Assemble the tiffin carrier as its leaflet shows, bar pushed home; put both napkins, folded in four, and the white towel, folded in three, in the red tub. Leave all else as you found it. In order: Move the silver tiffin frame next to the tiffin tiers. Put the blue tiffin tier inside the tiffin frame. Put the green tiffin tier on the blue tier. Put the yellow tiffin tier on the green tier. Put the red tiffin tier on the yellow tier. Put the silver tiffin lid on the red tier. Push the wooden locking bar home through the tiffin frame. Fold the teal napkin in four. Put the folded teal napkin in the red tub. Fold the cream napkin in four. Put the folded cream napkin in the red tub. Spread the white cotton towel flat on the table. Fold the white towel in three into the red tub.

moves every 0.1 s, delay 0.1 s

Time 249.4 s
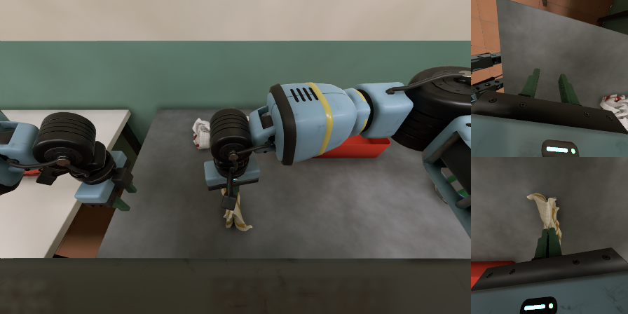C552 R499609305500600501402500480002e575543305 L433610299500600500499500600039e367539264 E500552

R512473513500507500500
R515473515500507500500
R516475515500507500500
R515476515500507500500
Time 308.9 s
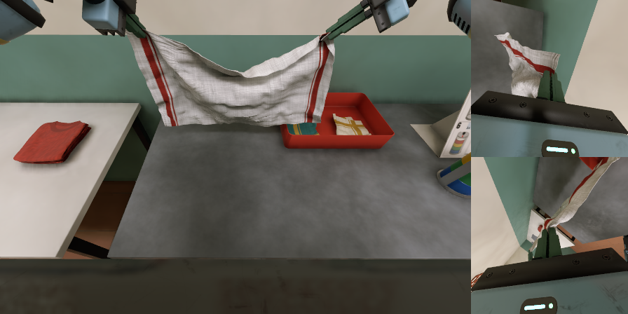C552 R556542375433570525544565438002e608535292 L444542375509574566510433574002e390530287 E500552

hold
hold
hold
hold
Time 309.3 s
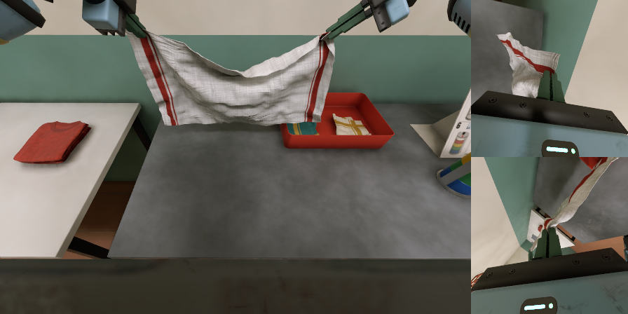C552 R556542375433570525544565438002e608534293 L444542375509574566510433574002e390530288 E500552

hold
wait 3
R501501499500499499500 L499501499
R501501497500498499500 L497501497499499500500
R502502494500496498500 L495503494497498500500
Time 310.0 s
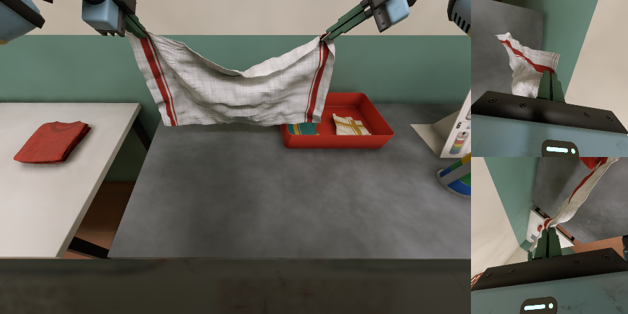C552 R557542375433570524545564439002e608534293 L444542374508574566510433574002e389530287 E500552

R503504491501494496500 L493504491497497500500
R503505490501494495500 L492505490496497500500
R503505489501494496500 L491505490496497500500
R503505490501493496500 L492504490496497500500
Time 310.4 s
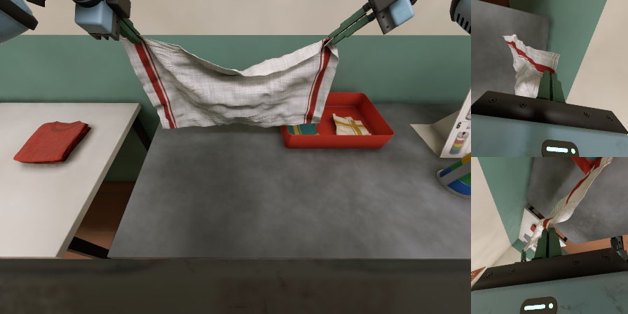C552 R558544371435574520554563443002e609535292 L441544371506578562507437578002e388530286 E500552

R503505491500493496500 L492504490496497501500
R502503493500495497500 L494503493
R501502495500497498500 L496502496498499500500
hold
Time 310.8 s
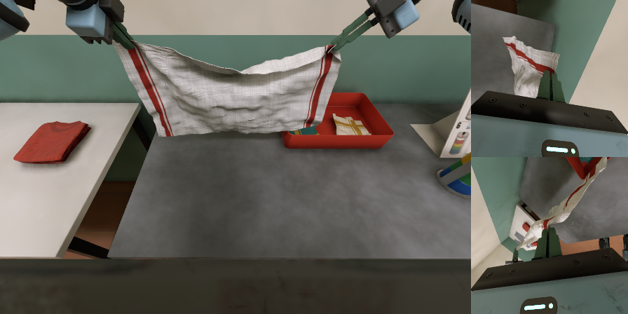C552 R559545368437576515561560449002e610535291 L438545367503580559505441580002e386530285 E500552

L500500499
hold
L500500500
hold
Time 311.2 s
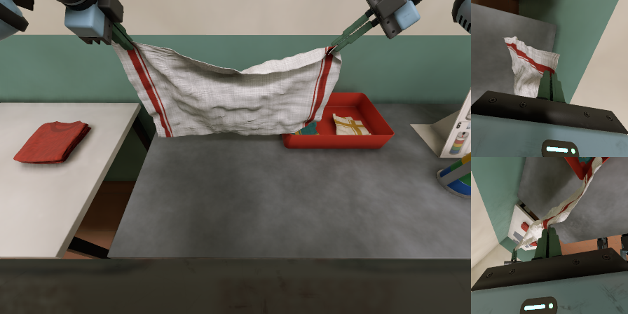C552 R559546367438577515562560449002e610535291 L438546367503581558505441581002e386530284 E500552

hold
R500502500501499499500 L500503499
R500507499 L499507498499499500500
R501514498501498498500 L498513496498498500500
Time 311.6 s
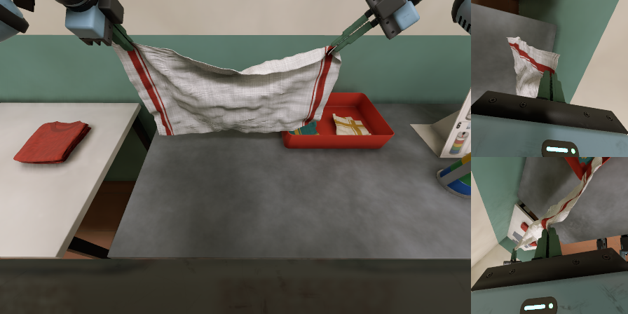C552 R559546367438577515563560450002e610535291 L438546367503581558504441581002e385531284 E500552

R501521497501496498500 L497520495497498500500
R500525496501495497500 L497525493496498500500
R500527496501495497500 L497526492495498500500
R500526494501495496500 L497526491495497500500
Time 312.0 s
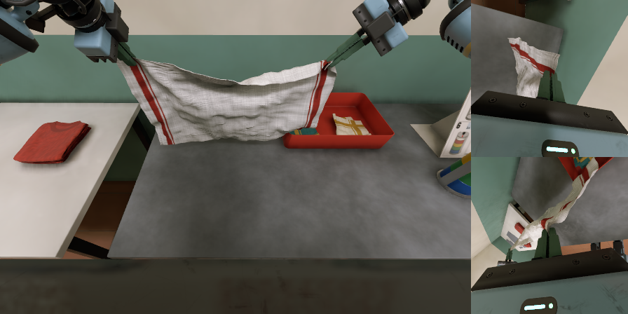C552 R559555366440579513568558455002e612539290 L437555364501584554502446584002e384534284 E500552

R501525491501495496500 L498524490495498500500
R500522488501496497500 L498521487496499500500
R500518485501496498500 L499518484496499500500
R500515481501495497500 L500515481496500500500
